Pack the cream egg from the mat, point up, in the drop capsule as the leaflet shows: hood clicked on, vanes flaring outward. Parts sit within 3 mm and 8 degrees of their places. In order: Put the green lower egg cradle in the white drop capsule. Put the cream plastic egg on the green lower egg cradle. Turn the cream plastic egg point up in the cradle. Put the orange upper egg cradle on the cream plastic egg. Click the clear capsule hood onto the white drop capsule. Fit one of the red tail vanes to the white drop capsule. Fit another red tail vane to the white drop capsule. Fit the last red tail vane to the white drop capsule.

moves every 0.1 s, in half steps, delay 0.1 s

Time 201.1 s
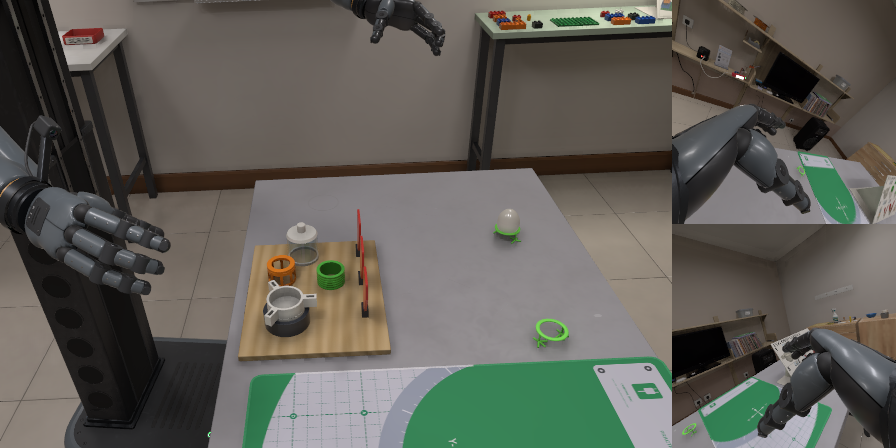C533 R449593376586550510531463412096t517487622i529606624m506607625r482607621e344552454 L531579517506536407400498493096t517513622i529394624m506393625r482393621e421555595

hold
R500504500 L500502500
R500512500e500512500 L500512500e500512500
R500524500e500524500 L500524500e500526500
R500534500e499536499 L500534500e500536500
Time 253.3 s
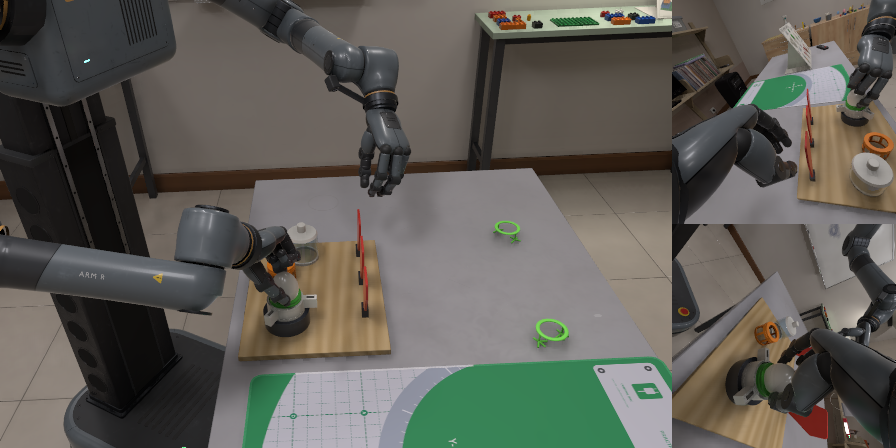C533 R476649425544590504506493600026t516517623i526574625m506545564r487542557e376584379 L513633476473594480452505587022t517473624i525434625m506434625r487459567e466585582

Rt500498500i500502500
Rt500497500i500502500
Rt500494500i501506500m500500502r500499502
Rt500493500i501508500m500500506r500499505
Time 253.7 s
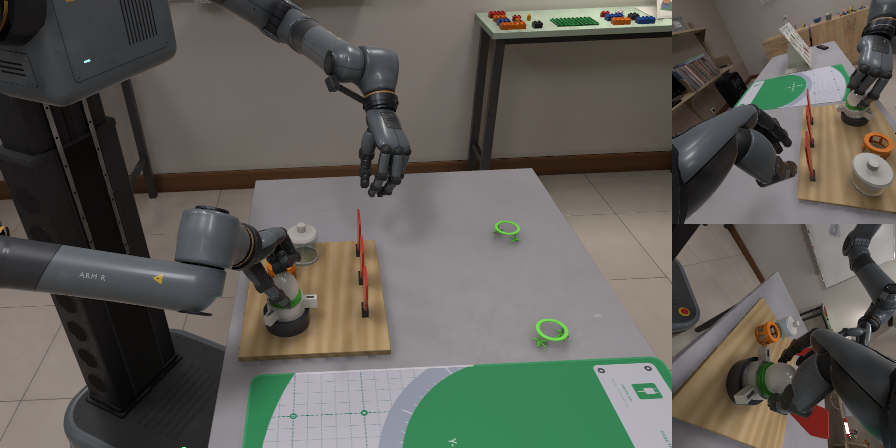C533 R476649424544590504506493600029t516516623i526576625m506545563r487542557e376584379 L513633476473594480452505587022t517473624i525434625m506434625r487459567e466585582

Rm500500507r500499505
Rm500500506r500499506
Rm500500505r500499505
Rm500499505r500500504
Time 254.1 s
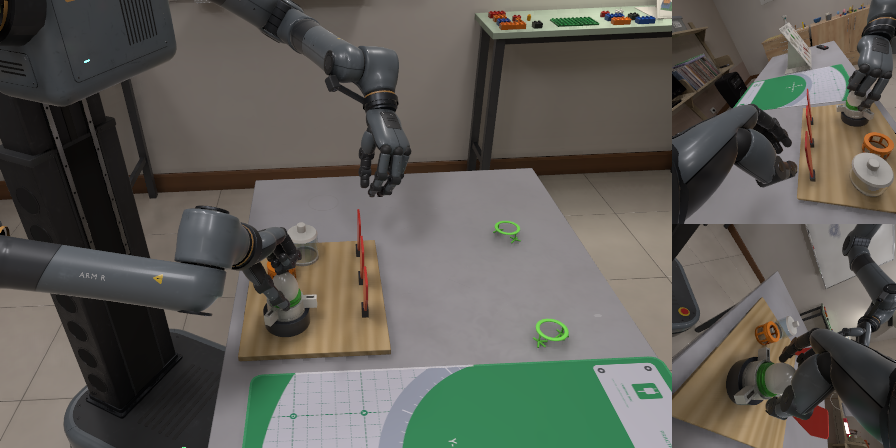C533 R476649424544590504506493600039t516509623i527584625m506545570r487540563e376584379 L513633476473594480452505587022t517473624i525434625m506434625r487459567e466585582

Rm500500502
R500500500m500500502r500500501
Rm500500503r500500501
hold
Rm500500503
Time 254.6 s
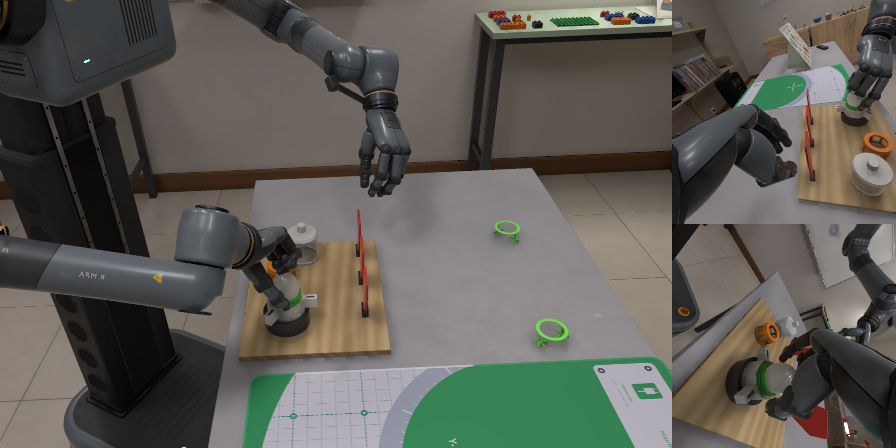C533 R476649424544590504506493600039t516509623i527584625m506544573r487540566e376584379 L513633476473594480452505587022t517473624i525434625m506434625r487459567e466585582

Rm500500503
R500500500t500497500i500503500
R500488500
R500470503
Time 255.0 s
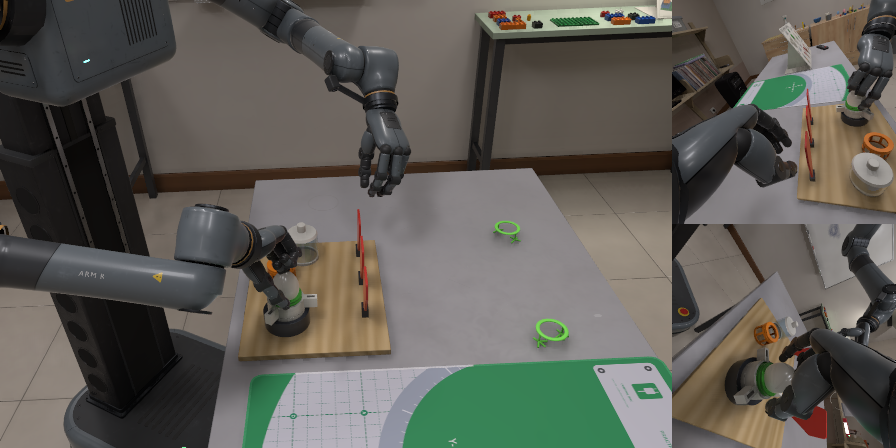C533 R476648425544590504506493600041t516507623i527585625m506543576r487540567e376583379 L513633476473594480452505587022t517473624i525434625m506434625r487459567e466585582

R500446511499498501500t501499500m500500499
R496436525500496503500
R490460560500490506500m500500498
R486494591497486508500
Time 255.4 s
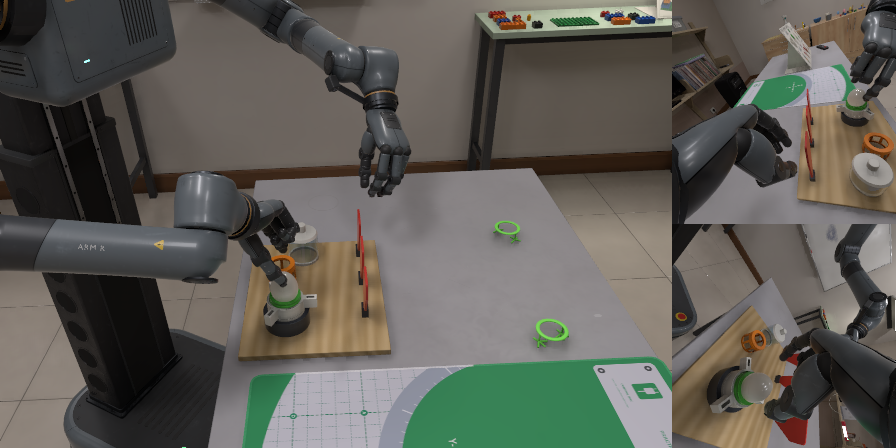C533 R475637428542590504504493600043t517506623i527587625m506544576r487540567e376579376 L513633476473594480452505587022t517473624i525434625m506434625r487459567e466585582

R486518603498484510500
R485532593500486508500
R489544567500490506500
R491546544498492504500
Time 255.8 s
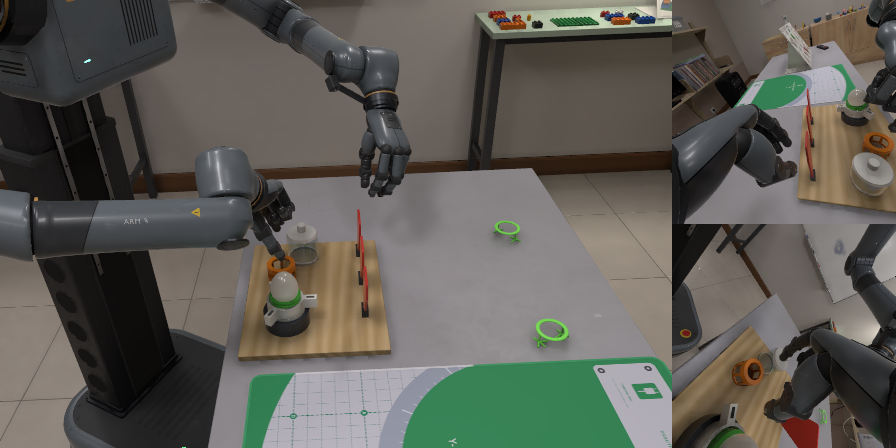C533 R472642449536593507493495600043t517506623i527587625m506544575r487540567e384582379 L513634476473594480452505587022t517473624i525434625m506434625r487459567e466585582

R495538521500496503500
R498528507
R500516500
hold
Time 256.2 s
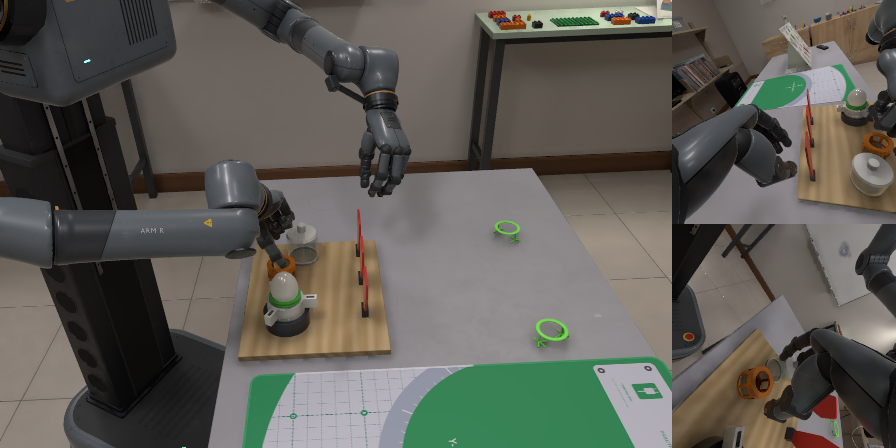C533 R471650453534594508491495599043t517506623i527587625m506544575r487540567e387586382 L513633476473594480452505587022t517473624i525434625m506434625r487459567e466585582

hold
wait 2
R500510500
R500522500t500502500i500498500
R500532500
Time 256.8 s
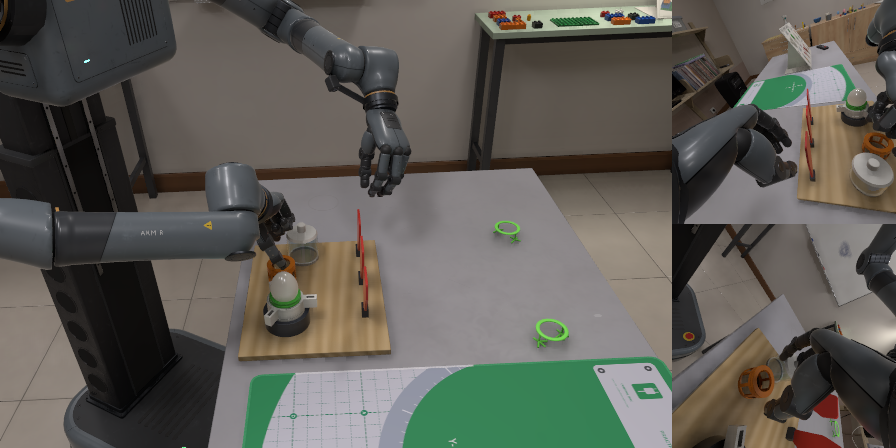C533 R471651453534594508491495599043t517506623i527587625m506544575r487540567e387586383 L513633476473594480452505587022t517473624i525434625m506434625r487459567e466585582

R500536497t500505500i500495500m500500498r500500498
R501528499m500501500r500499500
R500518500t500504500i500496500m500500501r500500501
R500510500t500503500i500495500m500500501r500500501
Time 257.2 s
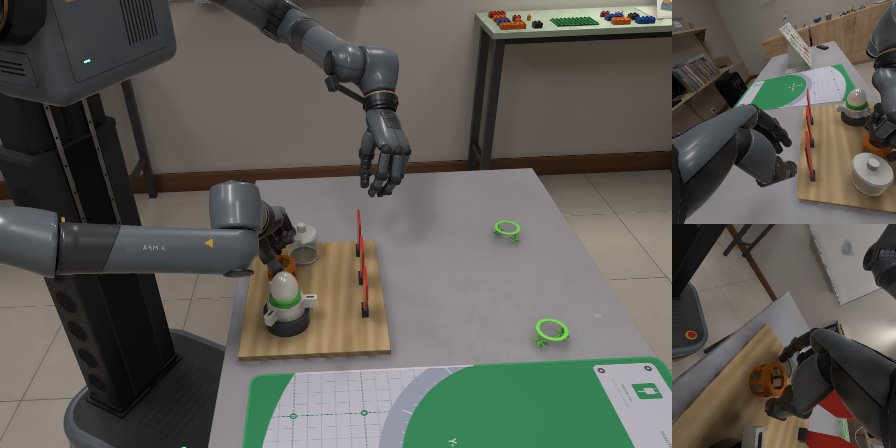C533 R471658453534594508491495599037t517510623i527582625m506544574r487540566e387589385 L513633476473594480452505587022t517473624i525434625m506434625r487459567e466585582

Rt500503500i500495500
hold
Rt500503500
Rt499500500i500498499
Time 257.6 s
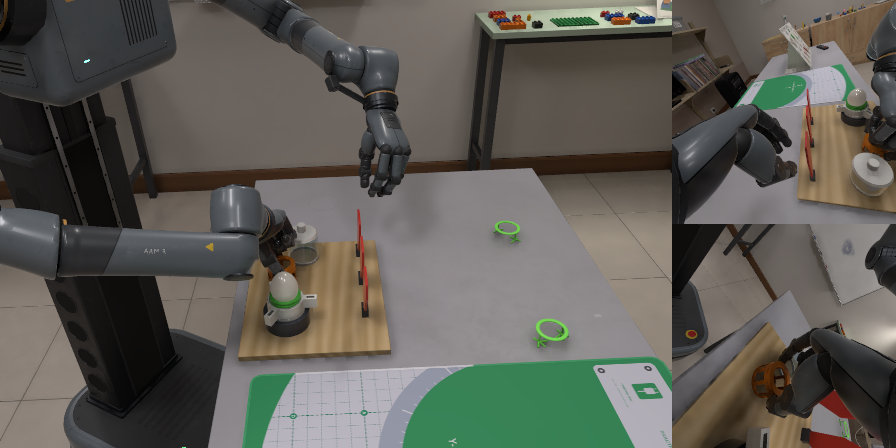C533 R471659453534594508491495599032t517513623i526578625m506544575r487540567e387590385 L513633476473594480452505587022t517473624i525434625m506434625r487459567e466585582

Rt500504500i500494499m500500498r500500498
R500498500t500505500i499493499m500500497r500500497
R500486500t501507500m500500497
R499470499t501508500i500494500m500500497r500500497
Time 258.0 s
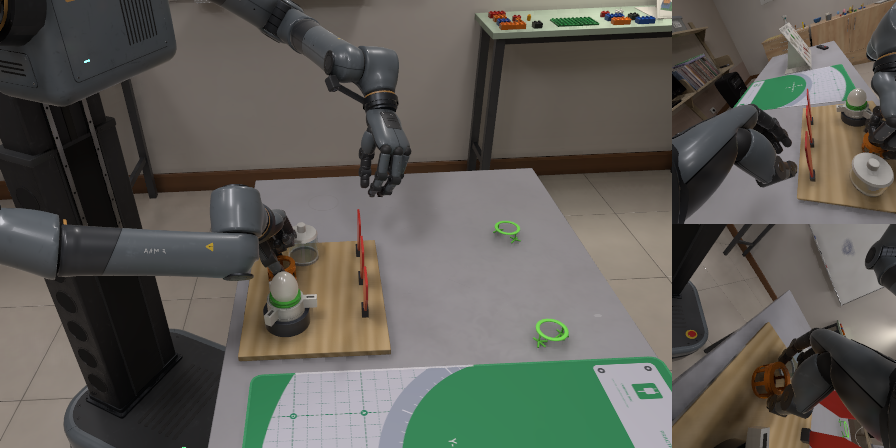C533 R471659453534594508491495599030t517513624i526575625m506544573r487540565e387590385 L513633476473594480452505587022t517473624i525434625m506434625r487459567e466585582

R500450494m500500497r500500497e495484486
R502432490500502500500t501506499m500500497
R504420478500508500500t501504499i500494499m500500497r500500497
R507416461500512500500t501503499i500495499r500501498
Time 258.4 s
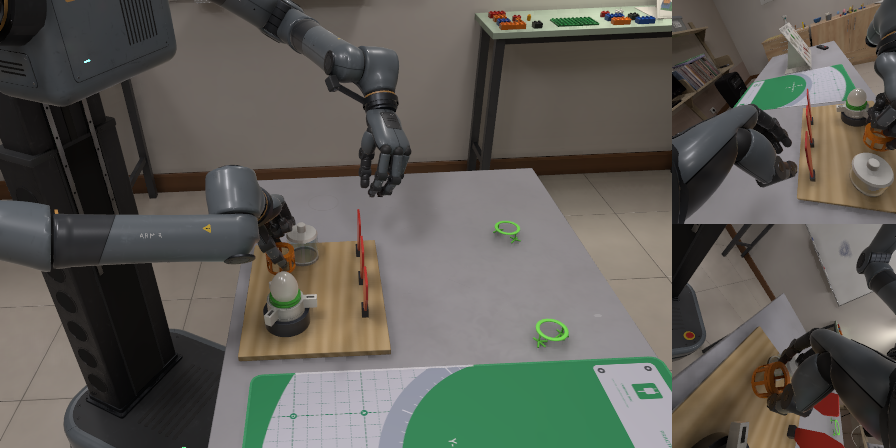C533 R471649452535594507492495600029t517514624i526576625m506544569r487540562e387586382 L513634476473594480452505587022t517473624i525434625m506434625r487459567e466585582

R510430440500516500500t501502500i500497499r500501499
R513446423501522501500i500498500m500500501r500500501
R513464414501524501500t500502500m500500503r500500503
R512478418500522500500t500505500i500496500
